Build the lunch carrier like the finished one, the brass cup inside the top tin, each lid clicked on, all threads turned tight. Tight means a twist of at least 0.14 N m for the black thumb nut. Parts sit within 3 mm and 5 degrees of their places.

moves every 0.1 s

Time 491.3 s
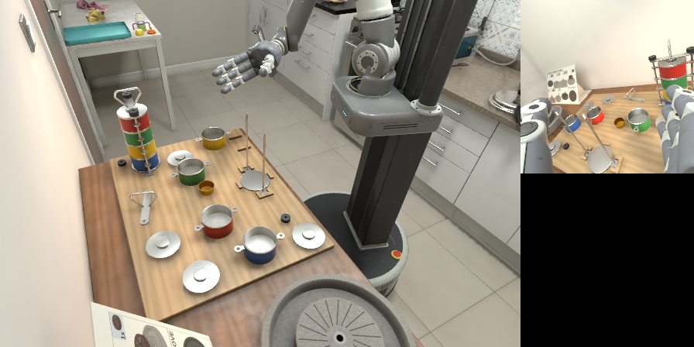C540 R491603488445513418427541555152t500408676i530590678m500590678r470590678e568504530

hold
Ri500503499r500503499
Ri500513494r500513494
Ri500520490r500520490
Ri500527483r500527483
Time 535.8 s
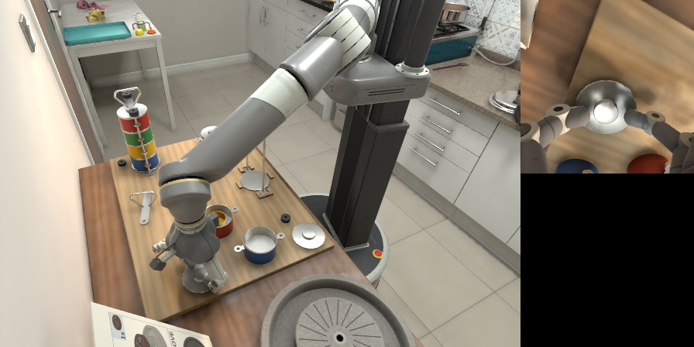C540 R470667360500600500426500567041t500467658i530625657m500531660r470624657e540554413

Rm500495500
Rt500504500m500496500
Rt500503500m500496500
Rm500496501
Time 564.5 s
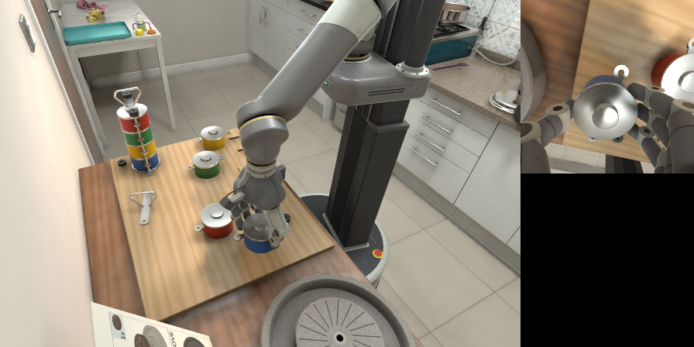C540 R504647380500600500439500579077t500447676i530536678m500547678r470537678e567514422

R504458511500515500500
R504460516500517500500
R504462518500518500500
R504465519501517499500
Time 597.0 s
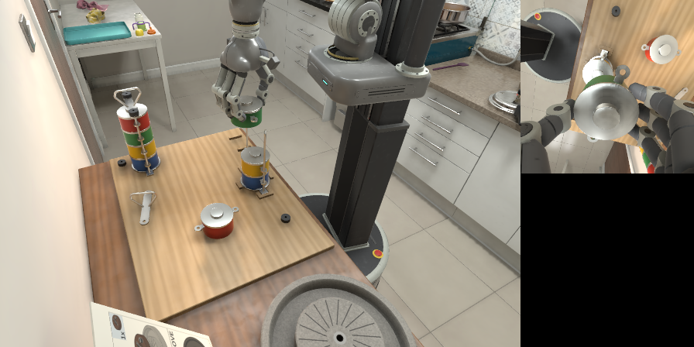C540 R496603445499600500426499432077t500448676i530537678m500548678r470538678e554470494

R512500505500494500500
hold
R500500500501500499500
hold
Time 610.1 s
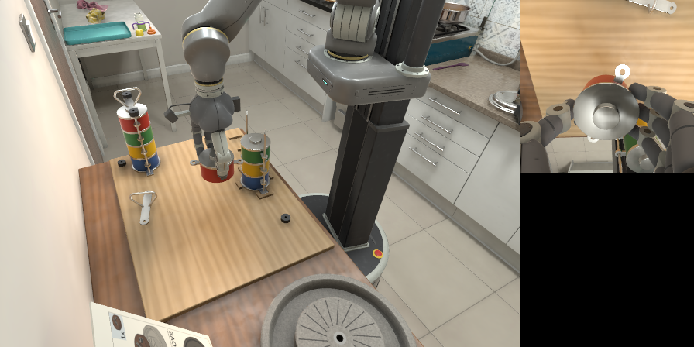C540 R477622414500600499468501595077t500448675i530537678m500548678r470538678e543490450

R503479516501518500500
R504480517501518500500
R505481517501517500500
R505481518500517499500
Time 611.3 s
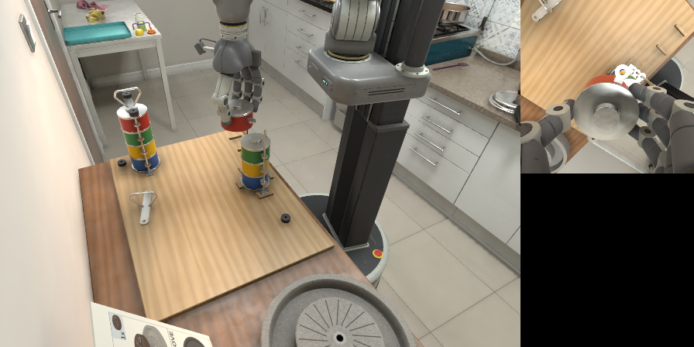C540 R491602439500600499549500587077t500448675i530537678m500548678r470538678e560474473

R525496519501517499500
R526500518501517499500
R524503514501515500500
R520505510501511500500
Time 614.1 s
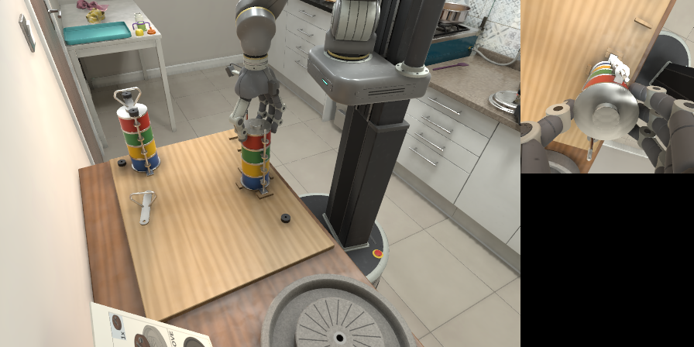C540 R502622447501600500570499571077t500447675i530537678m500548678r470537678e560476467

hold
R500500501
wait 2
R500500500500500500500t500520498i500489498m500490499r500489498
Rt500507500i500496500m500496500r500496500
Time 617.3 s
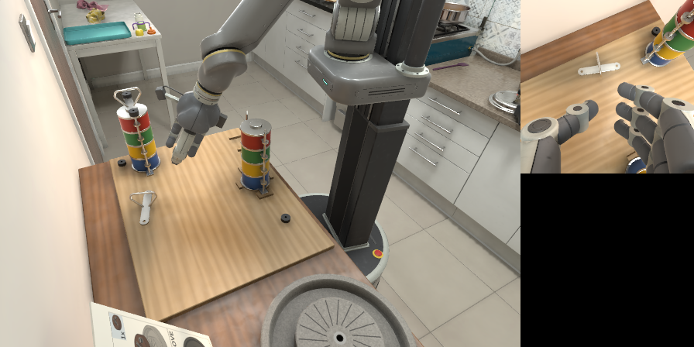C540 R451626421452588505504497600024t500475676i530523678m500523678r470522678e552496439

R464536489508487510500m500501500r500501500
R465532492506490505500
R467526496504493499500
R473517500501496492500
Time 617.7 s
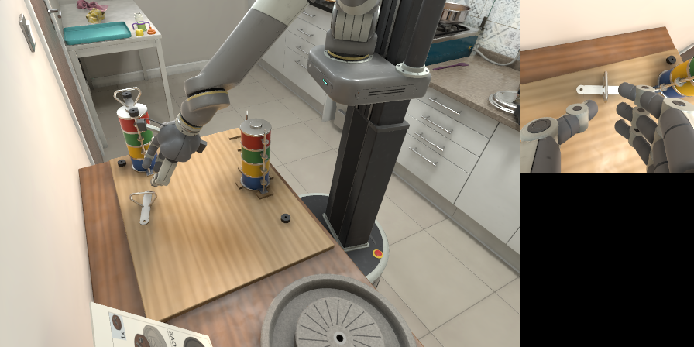C540 R436640417446584506489486598025t500475676i530523678m500523678r470523678e541511430

R481510502499498486500e451499527
R484505501497499482500e451499531
R485506501497500480500e451506530
R485507501498500480500e453513528
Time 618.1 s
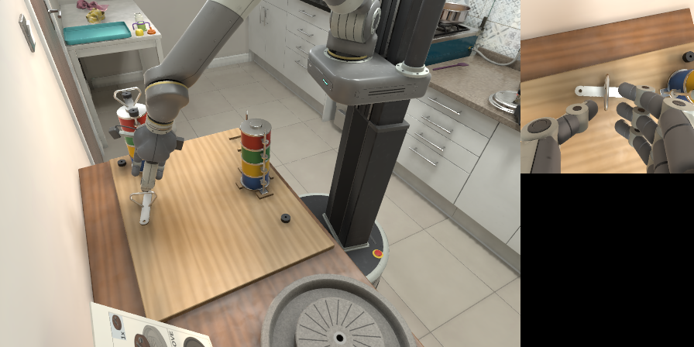C540 R429644417468595503485491598026t500475676i530523678m500523678r470523678e520513441

R486509502498500481500
R488511502498500481500
R490513501498500481500
R493509501498500488500
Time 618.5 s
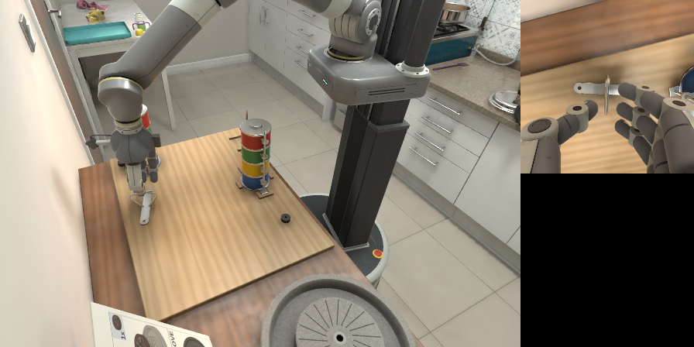C540 R424648417496600502483498599026t500475676i530523678m500523678r470523678e502525449

hold
R501499500499500499500
R501500500
hold
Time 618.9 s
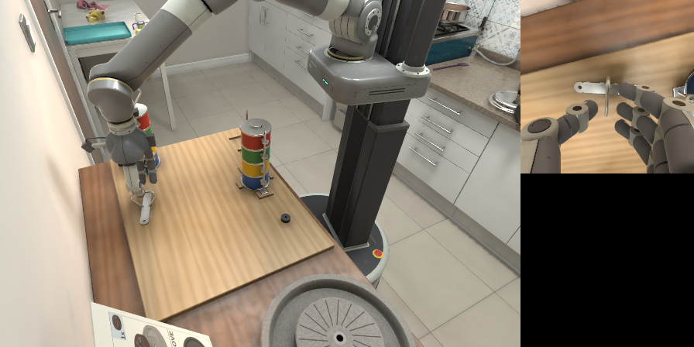C540 R423649417501600500483500599026t500475676i530523678m500523678r470523678e500528451

hold
hold
hold
R500500500
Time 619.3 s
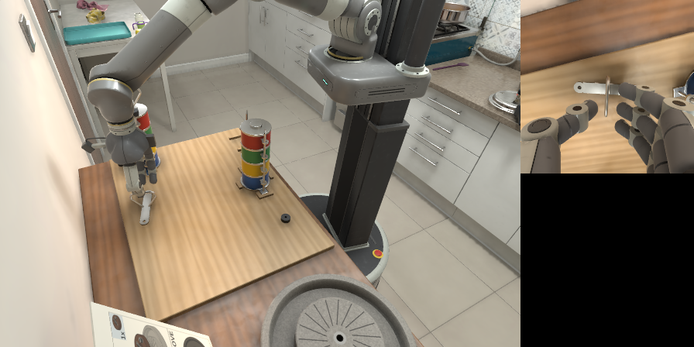C540 R423649418501600500483500599026t500475676i530523678m500523678r470523678e500528451

hold
R501499500
hold
hold
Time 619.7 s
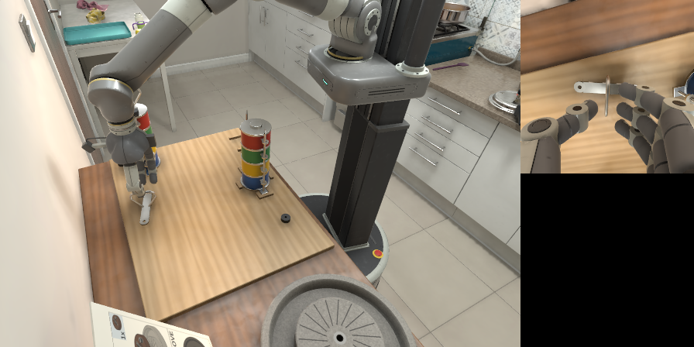C540 R424649418501600500483500599026t500475676i530523678m500523678r470523678e500528451

R499507501500501500500
R498514501500502501500
R499515500
R500511500
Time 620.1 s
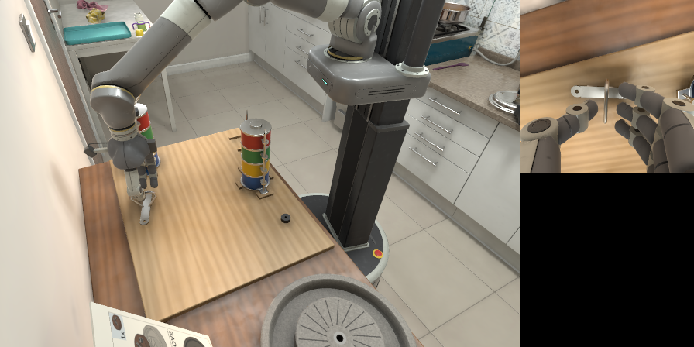C540 R423654418500600500485500599026t500475676i530523678m500523678r470523678e499530450

hold
hold
R500500500
Rt500504500i500496500m500495500r500495500
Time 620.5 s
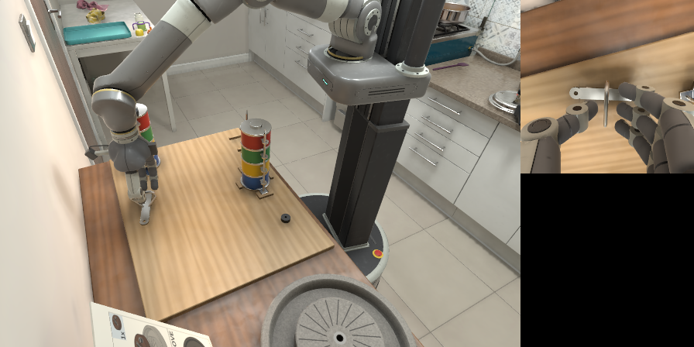C540 R423655418500600500485500599025t500475676i530523678m500523678r470523678e499531450

Rt500505500i500495500
Ri500495500m500494500r500494500
Rt500505500i500495500m500494500r500494500
Rt500505500i500495500m500494500r500494500
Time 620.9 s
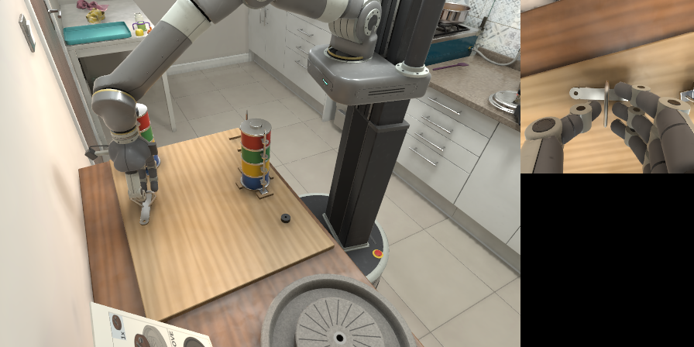C540 R423655418500600500485500599013t500480676i530517678m500516678r470516678e499531450

Ri500495500m500494500r500494500
Rt500505500i500495500m500494500r500494500
Rt500505500i500495500m500494500r500494500
Ri500495500m500495500r500495500
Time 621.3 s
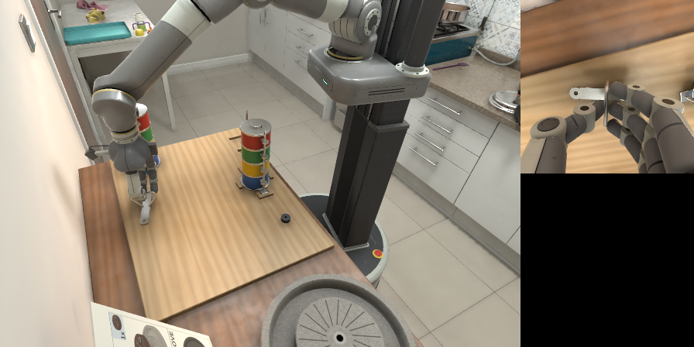C540 R423655418500600500485500599003t500484676i530511678m500510679r470510679e499531450

Rt500499500i500495500m500499499r500499499
Rt500509496i500496498m500494497r500494497
Rt500518492i500493496m500490495r500490495
R501500500t500525487i500490494m500487494r500487494
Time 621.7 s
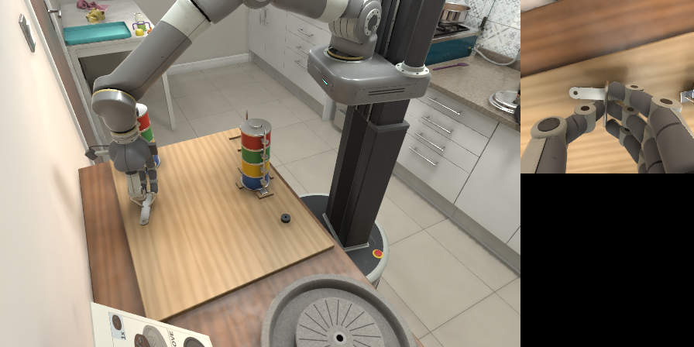C540 R423655418500600500485500599001t500485676i530510678m500509678r470509678e499531450

R500497500t500523488
R500493500
R500488500t500522489i500489495m500487494
R500485500
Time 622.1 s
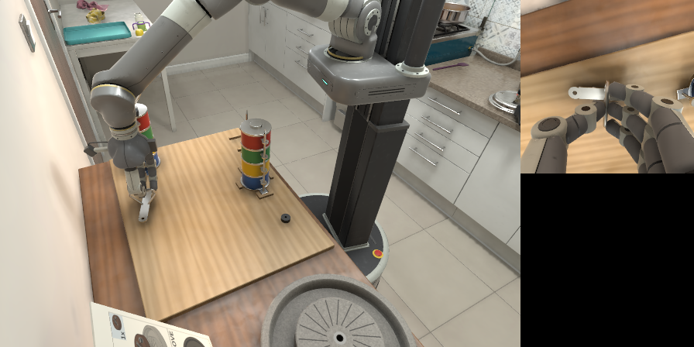C540 R423652418500600500485500599000t500486675i530510677m500509678r470509678e500530450

R500480500
R500478500
R500485500
hold
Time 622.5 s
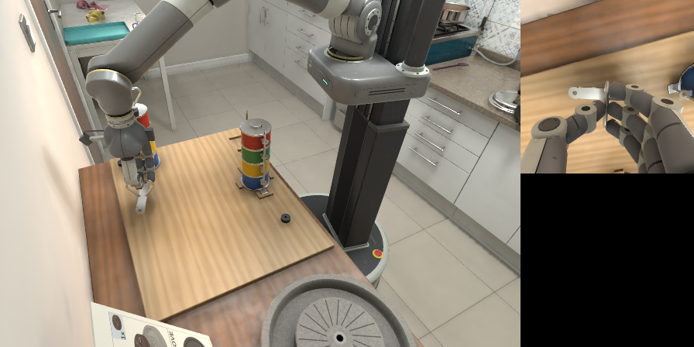C540 R423645418500600500485500599000t500486675i530510677m500509678r470509678e501525451

hold
hold
hold
R512486504
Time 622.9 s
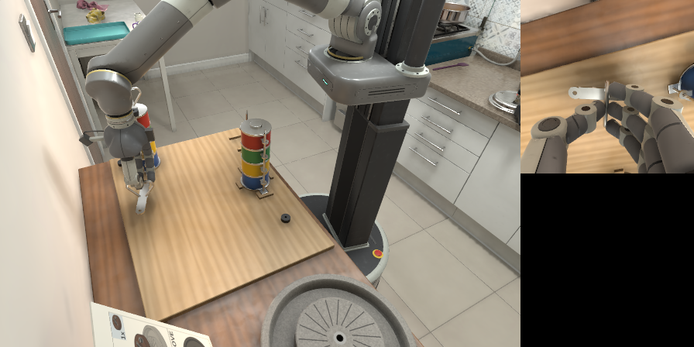C540 R424644418500600500485500599000t500486675i530510677m500509678r470509678e501525451

R524473508
R533465511500499500500
R538466513501498499500
R539467513501497499500
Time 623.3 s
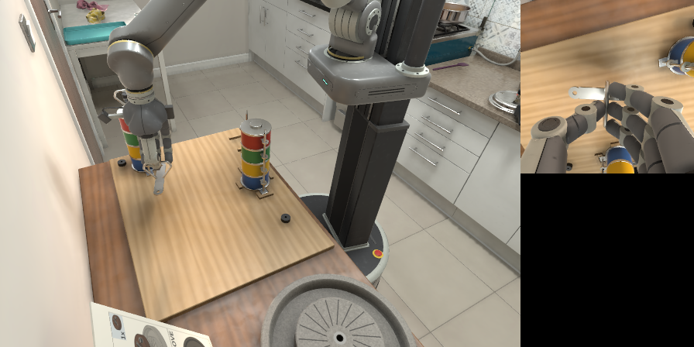C540 R438630423500600500483500599000t500486675i530510677m500509678r470509678e512507454

R541466514501495499500
R541466516501494500500
R541466516501494499500
R540467516501494499500
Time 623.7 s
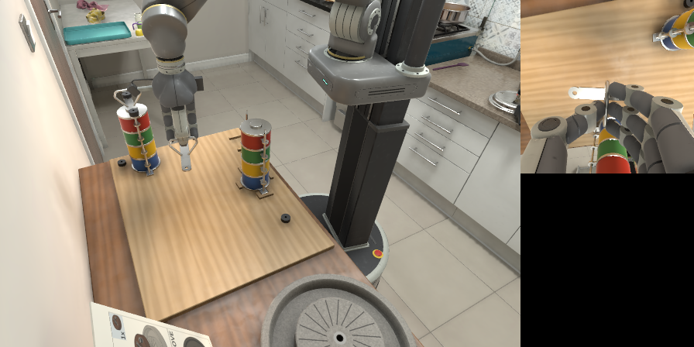C540 R456615429499600500475499597000t500486675i530510677m500509678r470509678e527490462

R540468516501493499500
R541469517501493499500
R542470518501493499500
R543472518501493499500
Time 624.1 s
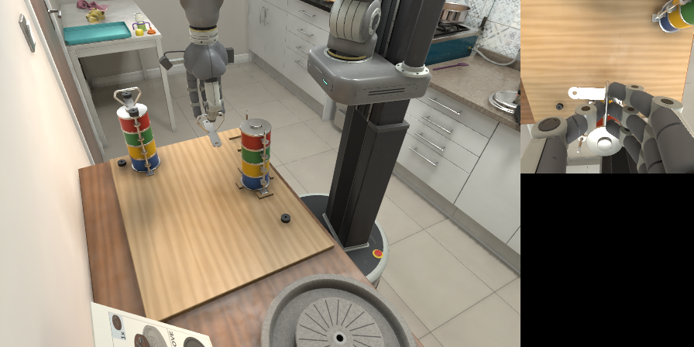C540 R475602437499600501465499594000t500486675i530510677m500509678r470509678e543477475

R543474519501494499500
R545477520501494499500
R546481520501494499500
R543487519501495499500
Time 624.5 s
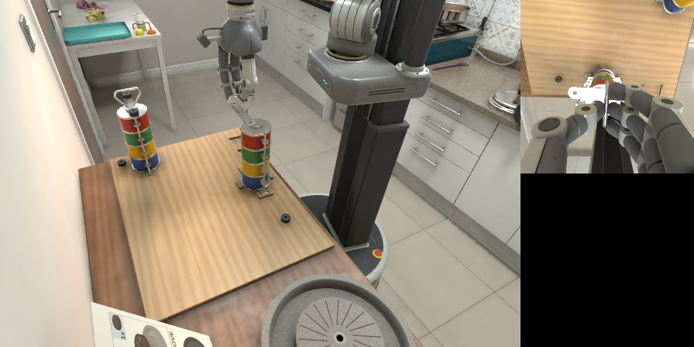C540 R495593445499600501456499590000t500486675i530510677m500509678r470509678e559469492

R539493517501496499500
R531500513
R523505509501499499500
R512504504
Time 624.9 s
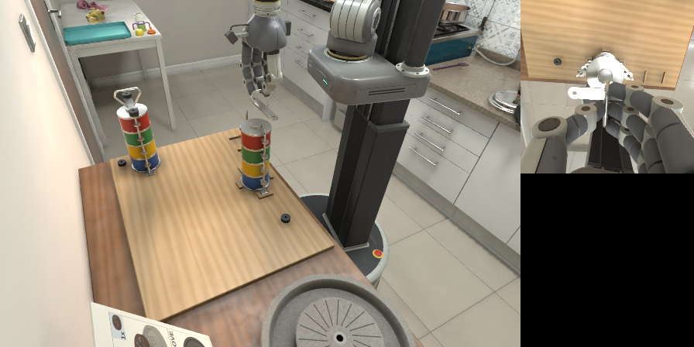C540 R507593451499600501454498589000t500486675i530510677m500509678r470509678e568468503

R503501501
R500500500
hold
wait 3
R499500500
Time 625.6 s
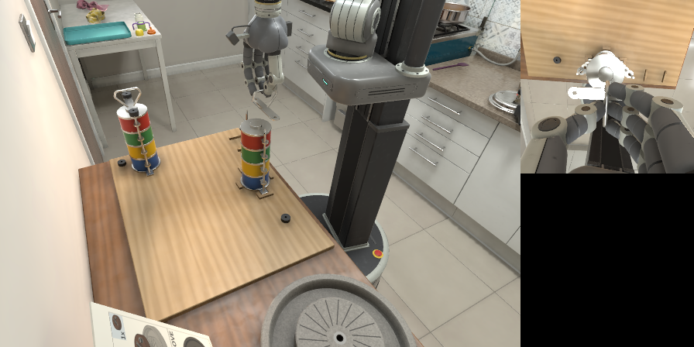C540 R507593451500600502454498589000t500486675i530510677m500509678r470509678e568468504

hold
hold
hold
R494501496
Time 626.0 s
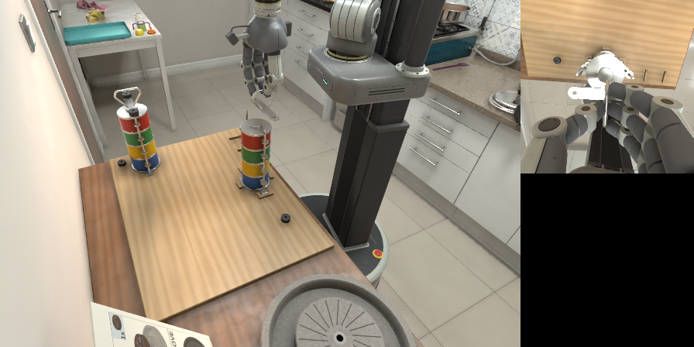C540 R507593450500600502454498589000t500486675i530510677m500509678r470509678e568468503

R487503492
R486506492
R489507494
R494508497500500501500
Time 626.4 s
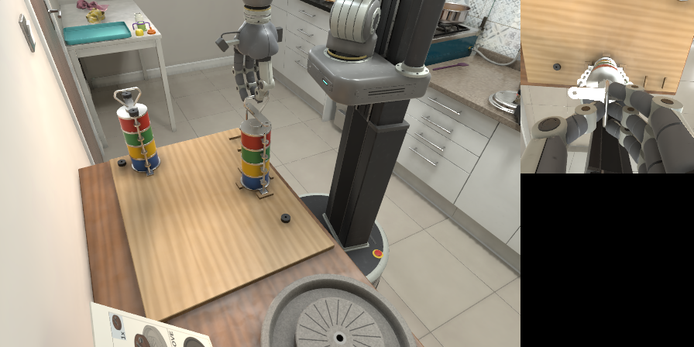C540 R501596447500600502454498589000t500486675i530510677m500509678r470509678e564468497

R498508499
R499508499
R500507500
R500507501
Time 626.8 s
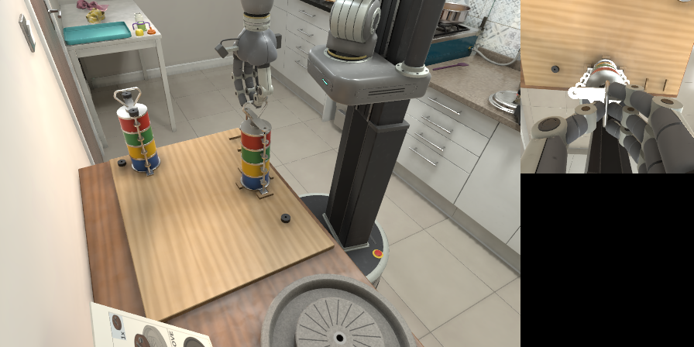C540 R501600447499600502454498589000t500486675i530510677m500509678r470509678e562469495

R500508501
R500507500
R500506500
R501503500
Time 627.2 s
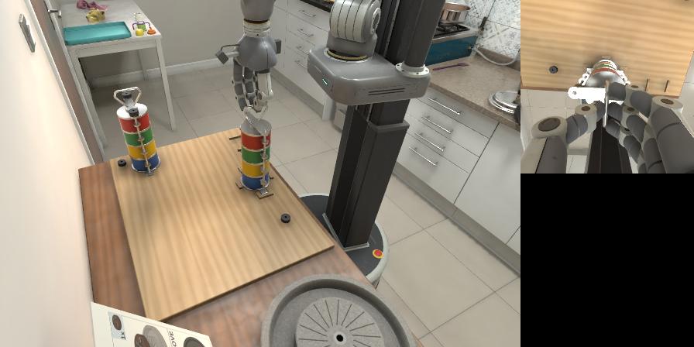C540 R501603447499600502454498589000t500486675i530510677m500509678r470509678e560469493

hold
R500501500
hold
Rt500517492i500494498r500493497
Rt500509498i500507504m500499500r500504502
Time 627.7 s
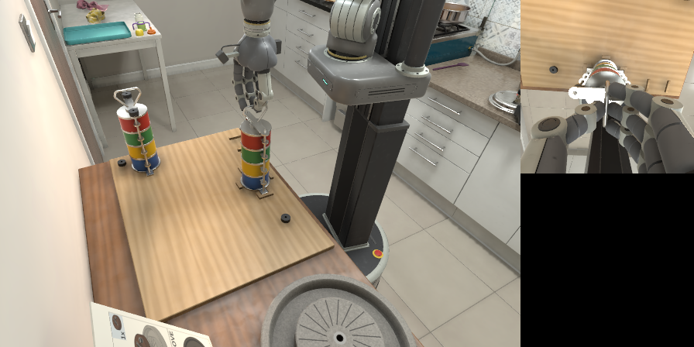C540 R501603447499600502454498589000t500486675i530510677m500509678r470509678e560469493

Rt500478508i500543509m500526507r500535508
Rt500444508i500588496m500559506r500593494
Rt500434504i500591483m500569500r500598483
Rt500443495i500564477m500554493
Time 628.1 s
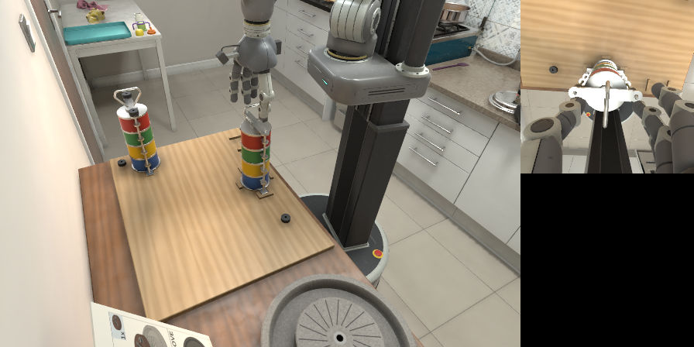C540 R501603447499600502454498589093t500444685i530587680m500561686r470589680e560469492

Rt500464491m500530492r500529483
Rt500480493i500516489r500511492
Rt500491496i500511491r500509493
R500499500t500499498m500497500r500508493
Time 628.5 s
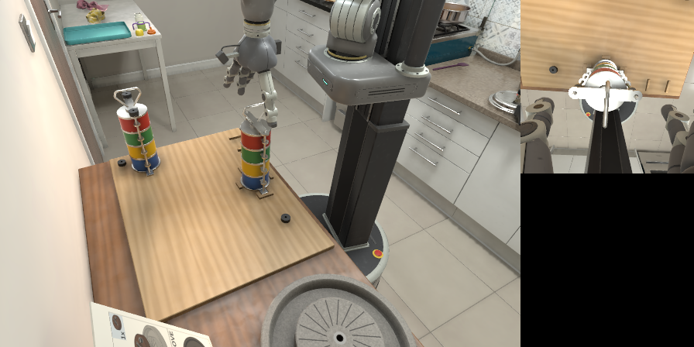C540 R501603447499600502454498589152t500410677i530620661m500590678r470620661e560469493

R500492500500499500500t500509499m500488500
R500485499500498500500t500510499
R500481494499496500500t500510499m500490499
R500481486498493501500t500508499m500490499
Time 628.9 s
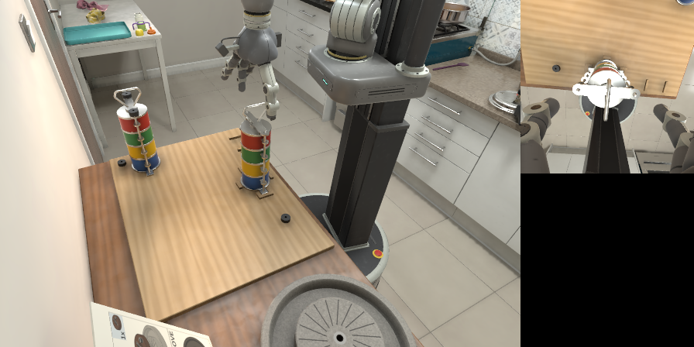C540 R501597446499600501451498587133t500420676i530624657m500577678r470621660e562469496

R500486475497489502500t500507500m500489500
R502493468496487502500t500506500m500488500
R503500466496487502500t500506500m500488500
R505504467496487502500t500507500m500488500
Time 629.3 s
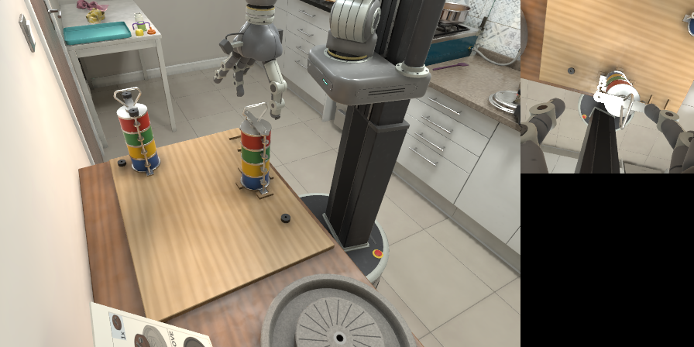C540 R502594433496600496436501577111t500428676i530624657m500563678r470621660e562469494

R507508470496487503500t500508500m500488500
R508511473495487503500t500509500m500488500
R510514475495486503500t500509500m500488500
R510516478496487504500t500509500m500488500
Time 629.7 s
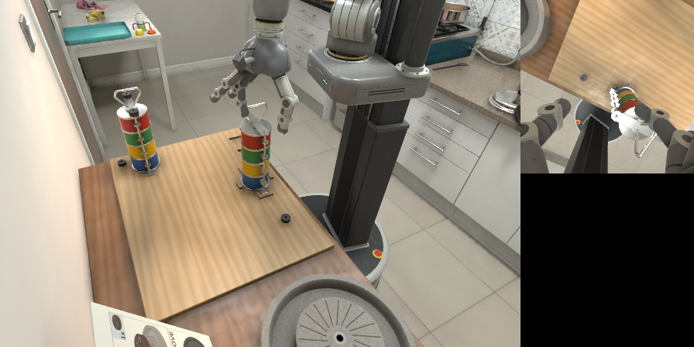C540 R505598420493599489421502561088t500437676i530624657m500548678r470621660e560470488

R511519481496487504500t500509499m500488500
R512520483496487504500t500510500m500488500
R512522486496487504500t500510500m500488500
R512524488496487505500t500512500m500495500
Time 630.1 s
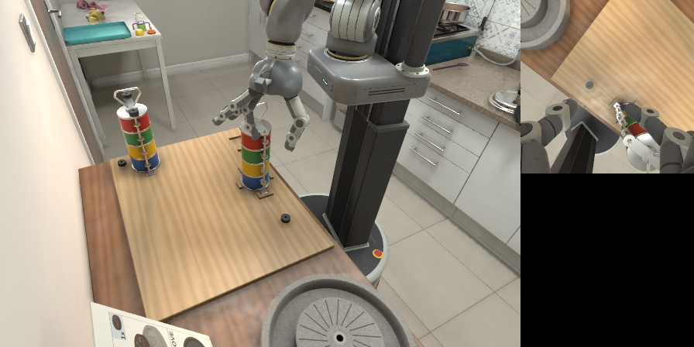C540 R510607412490598482410499544063t500448676i530624657m500534678r470621660e558471483

R512525491496487505500t500512500m500495500
R512526492496487505500t500512500
R512528494496487505500t500512500m500498500
R511529496497487506500t500501500m500498500
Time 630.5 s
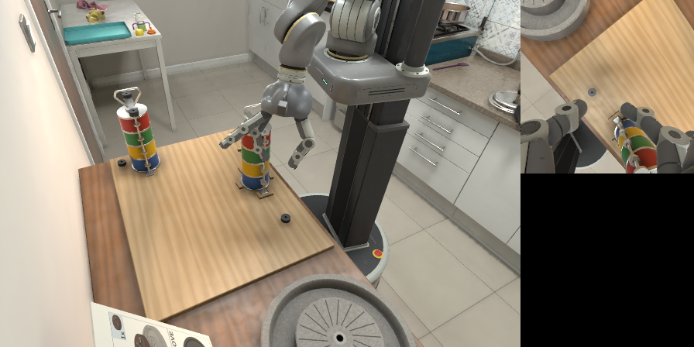C540 R515619408487596475403493525045t500461676i530624657m500529678r470621660e555474476

R511529497497487506500t500509498i500497502m500485496r500502498
R511531498497487506500t500504500i500501500m500501500r500504497
R510533499497488506500t500505500m500504501
R510535499497488506500t500503501
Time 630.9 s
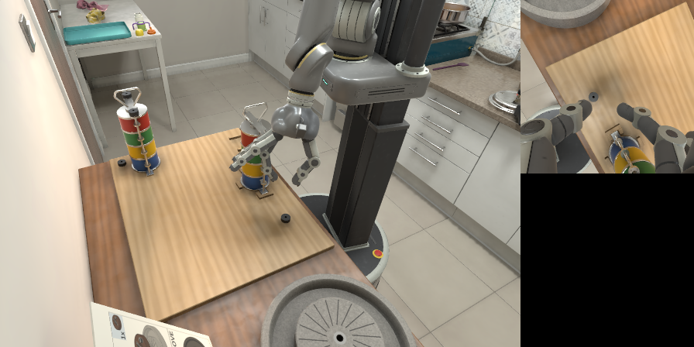C540 R520633407484593468401485506036t500466676i530624657m500526677r470623659e550479466

R510537500497488506500t500502500
R508537500498489506500m500501500
R504530500504493501500
R501521499510497496500
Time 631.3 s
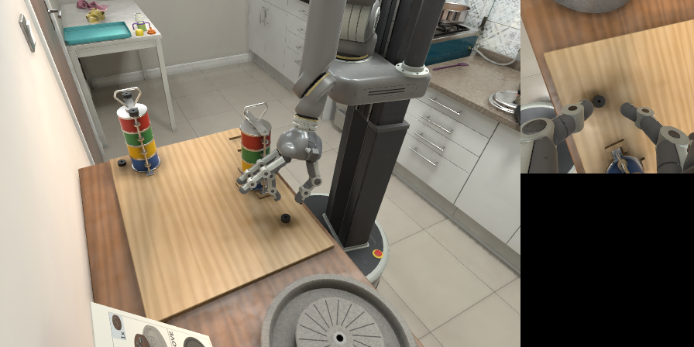C540 R523648406483592466403479490037t500468676i530624657m500529678r470625657e545488451

R499515498512500494500
R498513498513500494500
R499512498513500494500
R499512498513500494500
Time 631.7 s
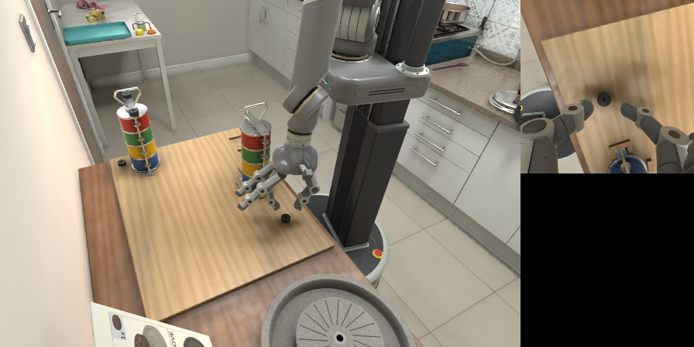C540 R523655406492598484401490487037t500468676i530624657m500529678r470625657e542493446

R499513498513500494500
R499513498512500494500
R499508499507500496500
hold
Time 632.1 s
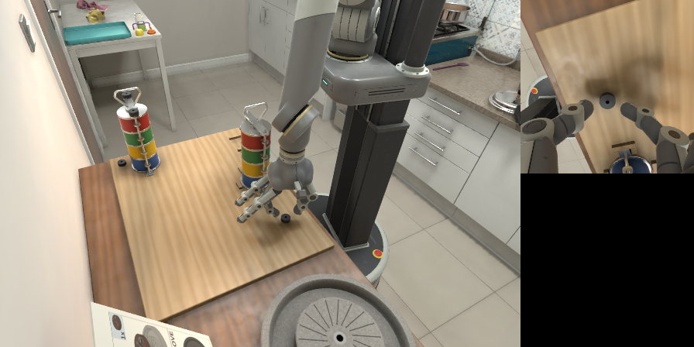C540 R522660405500600500401500486037t500468676i530624657m500529678r470625657e539500440

hold
hold
R500505499
R500509499
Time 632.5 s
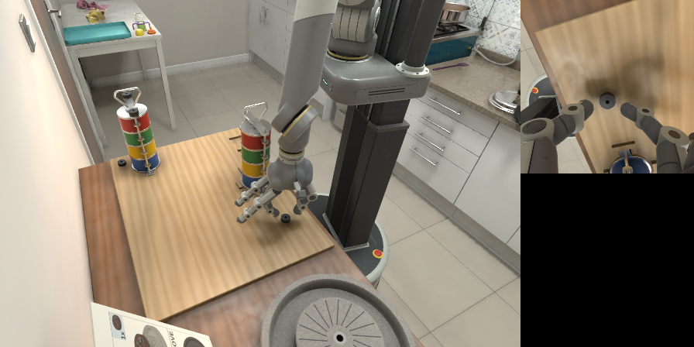C540 R522661405500600500401500486037t500468676i530624657m500529678r470625657e539500440

R500510499
R499509499
R500507500
R500505500
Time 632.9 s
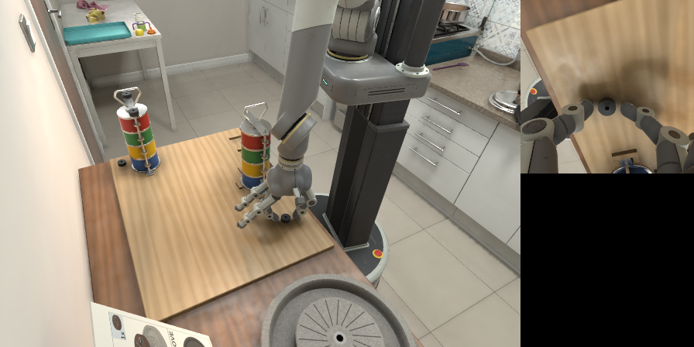C540 R522665405500600500401500486037t500468676i530624657m500529678r470625657e538504437

R500503500
hold
hold
Rt500504500m500496500
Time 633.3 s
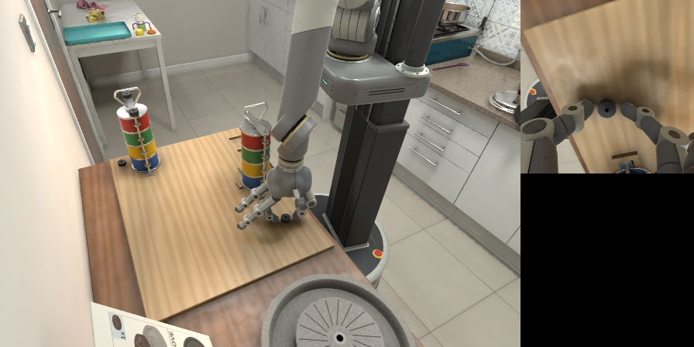C540 R522666405500600500401500486037t500468676i530624657m500529678r470625657e538504437

Rt500505500m500495500
Rt500505500m500495500
Rt500505500m500495500
Rt500501499m500497499
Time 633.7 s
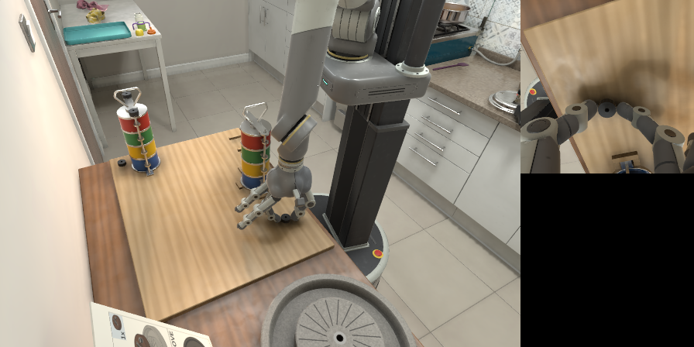C540 R522666405500600500401500486026t500474676i530624657m500523678r470625657e538504437

Rt500506498i500496503m500491497r500496503
Rt500502499i500500501m500497499r500499500
Rt500507498i500496503m500490497r500496503
Rt500512497i500494505m500483494r500495504
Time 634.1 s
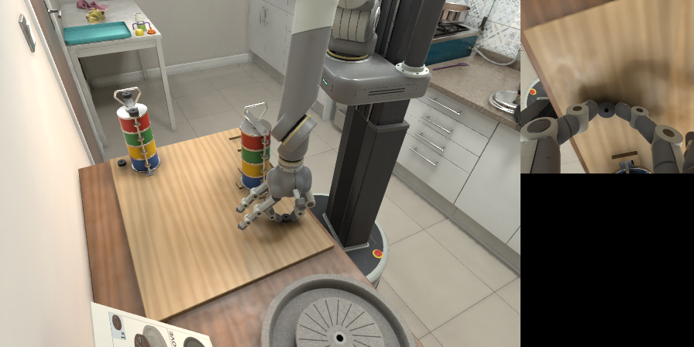C540 R522666405500600500401500486021t500476675i530621659m500520677r470621659e538504437

Rt500513496i500492506m500480493r500493505
R500499500t500513496i500492506r500492506
R500496500i500492506r500492505
R500493501i500492505r500492505
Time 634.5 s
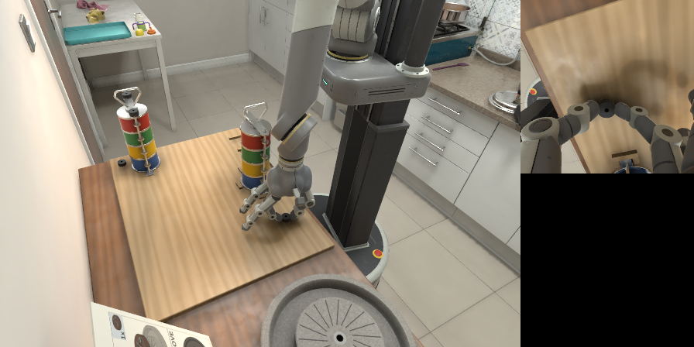C540 R522665405500600500401500486019t500477675i530612667m500520677r470612666e538504437

R500488501t500511496i500492505m500482493r500492505
R500484500t500510497i500492505m500484494r500494504
R500479500t500509497i500492505m500485494r500495504
R500478500i500492504m500486495r500494503
